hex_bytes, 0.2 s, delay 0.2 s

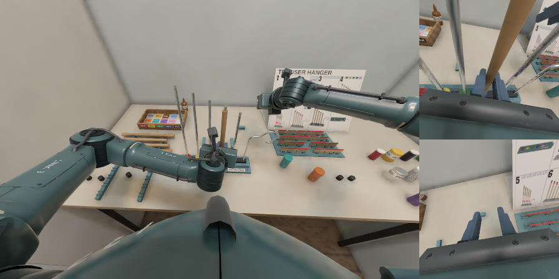R 228 321 506, 1 67 74, 100 0 -1, 35. L 47 390 350, 21 46 86, 97 -1 -24, 15. Base. Head 3 46. Camera 1288, 0 72 70, 100 0 0

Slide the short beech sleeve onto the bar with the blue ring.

800800800800800800AF28047F47FA800800800BA6800800800800800
